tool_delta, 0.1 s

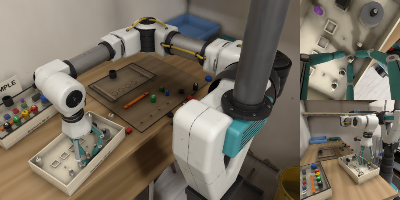R -202 674 529, 1 99 12, 85 5 -52, 28, tips 0 -20 199, 17 10 200, -17 10 199. Base. Camera 711, 0 64 77, 100 0 0

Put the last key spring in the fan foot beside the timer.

R514502477500500497499t500500500i500500500m500501500 B500500500
